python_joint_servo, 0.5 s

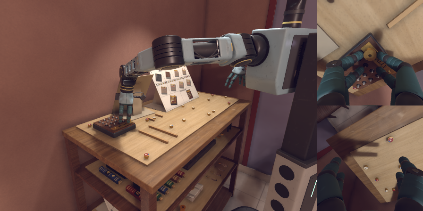R joints 101 55 -109 109 -95 74 144, 487 -227 135, 15 0 -99, 0 100 0, 112, tips 19 -66 131, 19 66 131, -19 66 131, -19 -66 131. L joints 60 92 -78 89 -96 69 164, 385 587 68, 3 13 -99, -97 25 0, 25, tips 18 20 131, 19 -21 131, -19 -20 131, -19 20 131. Torso joints 788. Base. Camera -429 790 418, 86 -40 -33, -43 -90 0
right.servo_j([1.762, 0.968, -1.900, 1.904, -1.651, 1.283, 2.517])
right.gripper.move(0.112)
right.move_thumb(0.019, -0.066, 0.131)
right.move_index(0.019, 0.066, 0.131)
right.move_middle(-0.019, 0.066, 0.131)
right.move_ring(-0.019, -0.066, 0.131)
left.servo_j([1.045, 1.605, -1.366, 1.545, -1.683, 1.209, 2.868])
left.gripper.move(0.025)
left.move_thumb(0.018, 0.020, 0.131)
left.move_index(0.019, -0.021, 0.131)
left.move_middle(-0.019, -0.020, 0.131)
left.move_ring(-0.019, 0.020, 0.131)
torso.move(0.788)
base.move(0.000, 0.000, 0.000)

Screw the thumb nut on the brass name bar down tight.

right.servo_j([1.762, 0.967, -1.900, 1.902, -1.650, 1.283, 2.517])
left.servo_j([1.009, 1.632, -1.346, 1.549, -1.570, 1.102, 1.841])
left.gripper.move(0.005)
left.move_thumb(0.018, -0.001, 0.122)
left.move_index(0.019, 0.011, 0.115)
left.move_middle(-0.019, 0.010, 0.116)
left.move_ring(-0.019, -0.010, 0.116)
